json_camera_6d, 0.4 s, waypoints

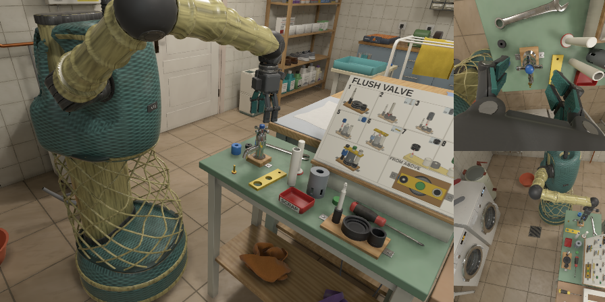R 128 -130 1059, -4 88 48, 41 45 -79, 80. Camera 587, 3 -87 -48
{"arm": {"position": [0.128, -0.130, 1.059], "rotation": [0.913, -0.164, 0.375, 0.407, 0.454, -0.792], "gripper": 0.080}}

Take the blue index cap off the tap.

{"arm": {"position": [0.126, -0.102, 1.075], "rotation": [0.912, -0.164, 0.375, 0.407, 0.455, -0.792], "gripper": 0.040}}
